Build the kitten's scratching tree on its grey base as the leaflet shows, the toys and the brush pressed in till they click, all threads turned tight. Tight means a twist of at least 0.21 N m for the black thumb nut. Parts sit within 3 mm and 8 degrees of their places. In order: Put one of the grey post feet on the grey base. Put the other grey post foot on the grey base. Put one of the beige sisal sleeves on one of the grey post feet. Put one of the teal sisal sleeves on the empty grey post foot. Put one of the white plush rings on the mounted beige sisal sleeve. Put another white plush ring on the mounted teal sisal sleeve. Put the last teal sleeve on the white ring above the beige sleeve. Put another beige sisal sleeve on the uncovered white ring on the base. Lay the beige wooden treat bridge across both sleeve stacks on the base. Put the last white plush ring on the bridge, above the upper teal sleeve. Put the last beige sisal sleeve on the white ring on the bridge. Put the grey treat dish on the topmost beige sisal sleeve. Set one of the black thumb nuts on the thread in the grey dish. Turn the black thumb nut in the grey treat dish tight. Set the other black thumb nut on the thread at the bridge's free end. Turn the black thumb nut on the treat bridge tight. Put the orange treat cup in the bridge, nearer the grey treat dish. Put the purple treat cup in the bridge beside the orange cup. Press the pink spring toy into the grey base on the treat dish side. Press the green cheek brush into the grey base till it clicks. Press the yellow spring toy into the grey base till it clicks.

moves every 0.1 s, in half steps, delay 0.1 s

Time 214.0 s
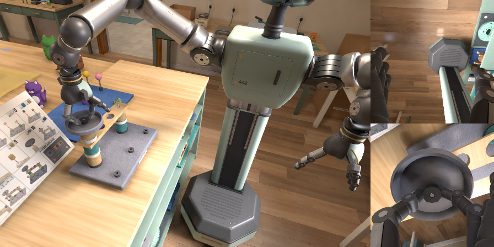C539 R422630409501600501566499575023t500479645i523587641m500519646r477587641e457542474 L616632363500600501405500532126t500576645i523426647m500426647r477426647e685542386

R502496502500602500500e504496493
R502498502500602500500
R502498502502604500500i500498501r500498501e502498492
R500498502502604500500
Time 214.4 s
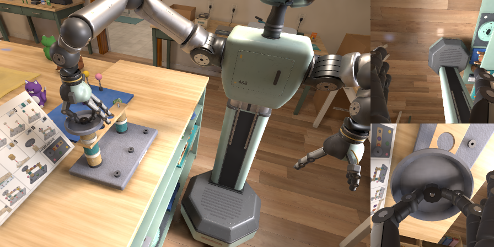C539 R422630409501600501600499508022t500479645i523584643m500519646r477584643e457542474 L616632363500600501405500532126t500576645i523426647m500426647r477426647e685542386

R502498502500604502500e503498495
R502498502500602502500
R501496504500602500500e504496493
R501498504500604500500
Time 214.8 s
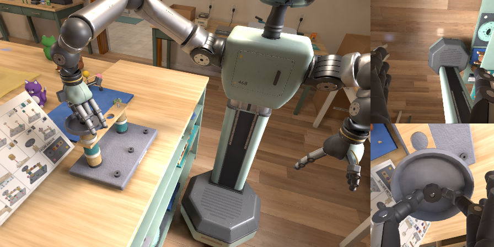C539 R422630409500600501577501437022t500479645i523583643m500519647r477583643e457542474 L616632363500600501405500532126t500576645i523426647m500426647r477426647e685543386

R502498502502602500500e501498494
R502498502500602500500e502498492
R502498502500602500500e501498494
R502498502500604500500e501498494
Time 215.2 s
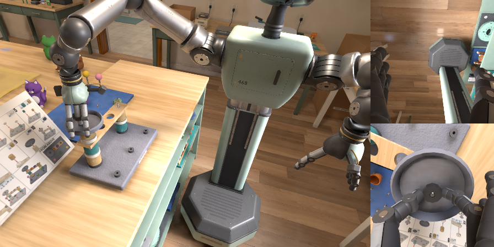C539 R422630409501600501511501401022t500479645i523583643m500519647r477583643e457541474 L616632363500600501405500532126t500576645i523426647m500426647r477426647e685542386

R502498502502604500500
R502498502502604500500e501502494
R502498502500602500500e503498495
R502496502500604502500
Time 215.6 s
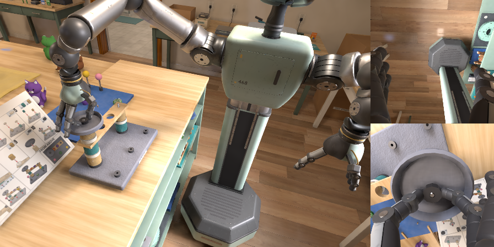C539 R422630409501600501438502421022t500479645i523583643m500519646r477583643e457542474 L616632363500600501405500532126t500576645i523426647m500426647r477426647e685542386

R502498502502596502500
R502498502500560500500
hold
R502498502500504500500
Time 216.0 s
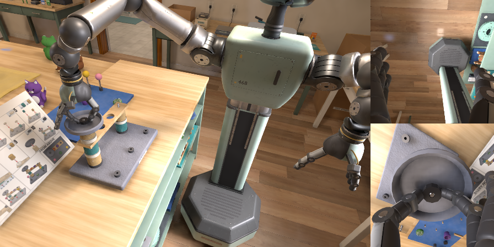C539 R422630409501600501403501474022t500479645i523583643m500519646r477583643e456543474 L616632363500600501405500532126t500576645i523426647m500426647r477426647e685542386

hold
hold
R502498502500502500500t500508497i500499500m500488496r500499500
R502498502500504500500t500503499m500496499
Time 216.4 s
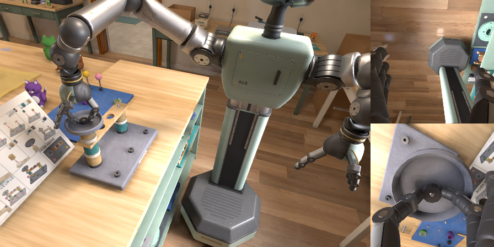C539 R422630409501600501403501476022t500479645i523583643m500519646r477583643e456544474 L616632363500600501405500532126t500576645i523426647m500426647r477426647e685542386

Rt500499500i500501500m500501500r500501500
R502498502500502500500i500501500r500501500
R502498502500500500500t500499500m500501500
R502498502500490500500m500501500
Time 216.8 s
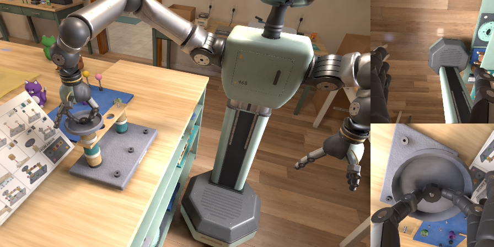C539 R422630409501600501403501478026t500477645i523583643m500521647r477583643e456544474 L616632363500600501405500532126t500576645i523426647m500426647r477426647e685542386

R502498502500454500500t500497500m500503500
R504498503498416500500t500494500i500506496m500505500r500506496
R504496503498400500500t500494500i500513491m500505500r500513491
R502496502500396500500t500496500i500515490r500515490
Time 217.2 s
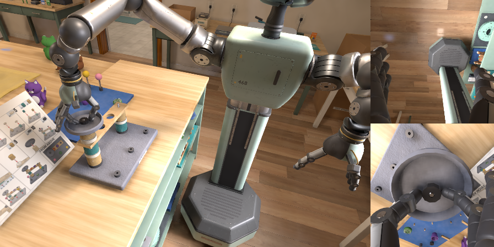C539 R422630409501600501415501447031t500475645i523583643m500523647r477583643e457542474 L616632363500600501405500532126t500576645i523426647m500426647r477426647e685542386

R502498500500396500500t500499500i500512491r500512491
R502498500498394500500i500509493r500509493
R504498501498396500500
R502498502500398500500
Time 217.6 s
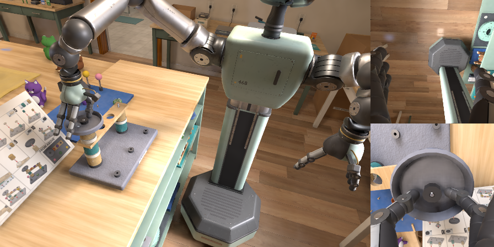C539 R422630409501600501478501403038t500471645i523598633m500526647r477598633e460538473 L616632363500600501405500532126t500576645i523426647m500426647r477426647e685542386

R502498502500396500500i500503497r500503497e511490488
R502498502498396500500e499502496
R502498502498396500500e496506499
R502498502500396500500i500503497r500503497e501500494
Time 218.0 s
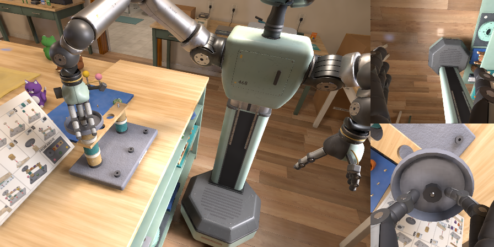C539 R422630409501600501552501415038t500471645i523601631m500526647r477601631e462535472 L616632363500600501405500532126t500576645i523426647m500426647r477426647e685543386

R502498502500396500500e500502492
R504498501500396500500e501500494
R504498501500394500500e501500494
R502496502498396500500e499502496
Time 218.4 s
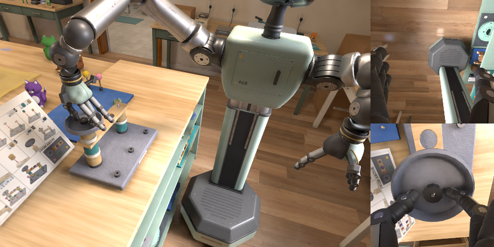C539 R422630409501600501597500476038t500471645i523600632m500526647r477600632e462535472 L616632363500600501405500532126t500576645i523426647m500426647r477426647e685543386

R502498502498396500500e499502496
R502498502500396500500e501500494
R502498502500396500500e500500492
R502498500500396500500e504498493
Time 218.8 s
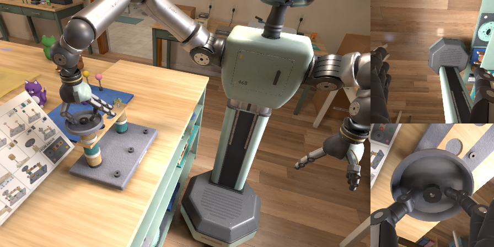C539 R422630409501600501585499552038t500471645i523600631m500526647r477600631e462535472 L616632363500600501405500532126t500576645i523426647m500426647r477426647e685542386

R502498500498396500500e501502496
R504498503498394500500e498504498
R504498503498396500500e499500496
R502498502500398500500e499502494
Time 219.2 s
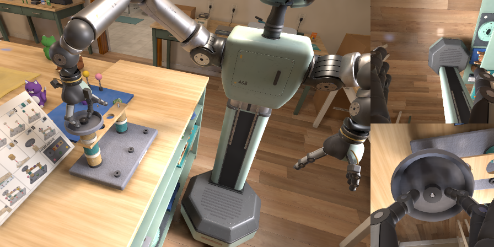C539 R422630409501600501523499597038t500471645i523600631m500526647r477600631e462535472 L616632363500600501405500532126t500576645i523426647m500426647r477426647e685543386

R502498502500396500500e502500492
R502498502500394500500e501500494
R502496500498394500500e498502498
R502498502498394500500
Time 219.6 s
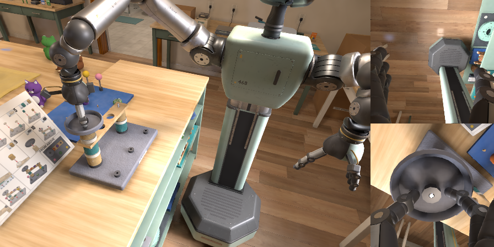C539 R422630409501600502449499586038t500471645i523600631m500526647r477600631e462535471 L616632363500600501405500532126t500576645i523426647m500426647r477426647e685542386

R502498502500394500500e513488488
R504496503500404500500
R504498501500442500500
R502498500498478500500
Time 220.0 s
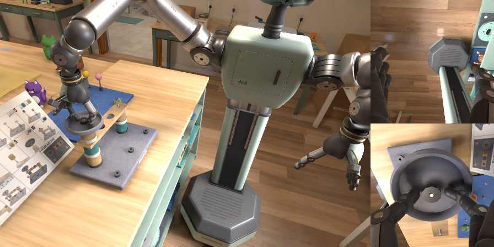C539 R422630410501600502403500526038t500471645i523600631m500526647r477600631e464533470 L616632363500600501405500532126t500576645i523426647m500426647r477426647e685542386

R502498502
hold
R502498502500502500500t500502500i500502498m500498500r500503498
R502498500500504500500t500505500m500495500
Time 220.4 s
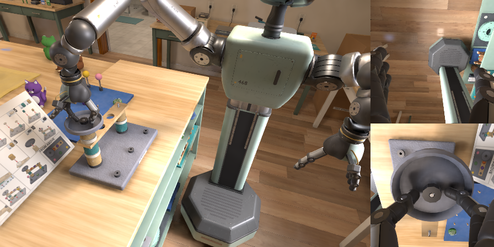C539 R422630409501600501401501517038t500471645i523600631m500526647r477600631e464532470 L616632363500600501405500532126t500576645i523426647m500426647r477426647e685542386

R504498501500504500500t500505500m500495500
R504498503500506500500t500505500i500503497m500495500
R502498502500506500500t500505500m500495500
R502498502500506500500t500505500m500499500
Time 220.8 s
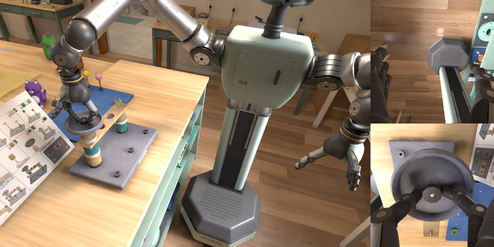C539 R422630409501600501402501520029t500476645i523599632m500522647r477602629e464532470 L616632363500600501405500532126t500576645i523426647m500426647r477426647e685542386

R502498502500514500500t500503499i500503497m500496498
R502498502500548502500t500506497i500501499m500489496r500496503
R502498502502584502500t500510496i500498502m500483494r500494505
R502498502502600500500t500510496i500495504r500494505
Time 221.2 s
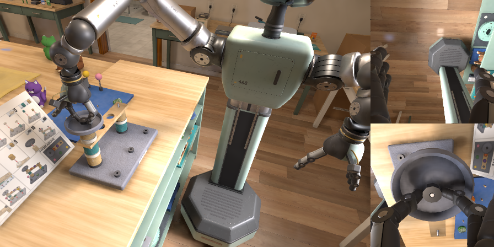C539 R422630409501600501407500537025t500478645i523598633m500520646r477602630e463533471 L616632363500600501405500532126t500576645i523426647m500426647r477426647e685542386

R502498500500602500500t500510497i500494504m500485495r500494505
R502498502500604500500i500494504r500494505
R502496502500602500500t500510497i500494504r500493505e481526504
R502498502502604500500i500493504r500493504
